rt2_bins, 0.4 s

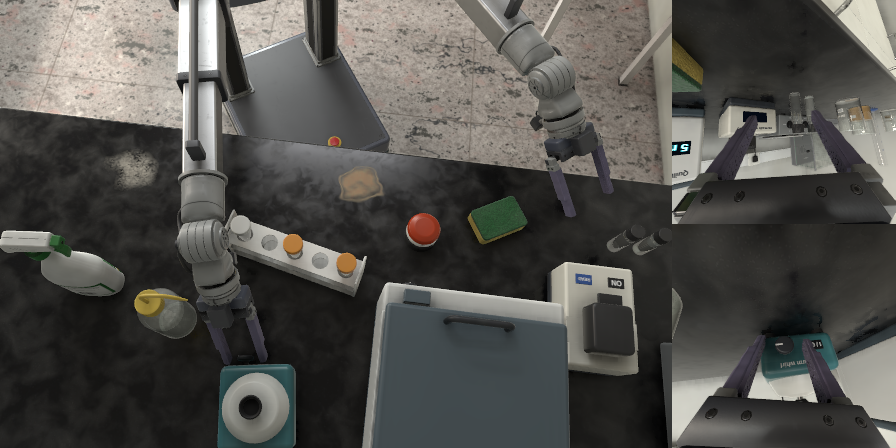R 860 -439 37, 66 -11 -74, 38 90 21, 54. L 876 252 77, 82 8 -57, -10 99 0, 80. Camera 1007 -338 980, -30 15 -94, 43 90 1

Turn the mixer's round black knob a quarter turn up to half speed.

0 128 128 134 128 128 128 82 128 128 135 128 128 128 0
